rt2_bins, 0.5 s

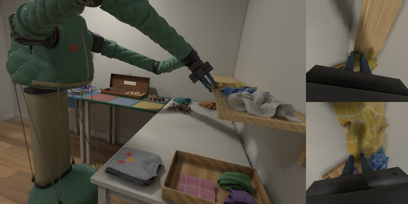R 968 -16 1103, 71 -3 -70, 70 -2 71, 21. L 967 148 1104, 71 -3 -70, 70 -2 71, 16. Base. Camera 931 -849 1213, -29 92 -25, 94 32 8

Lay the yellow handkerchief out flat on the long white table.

0 120 128 132 128 128 128 243 120 128 132 129 128 128 243 128 128 128
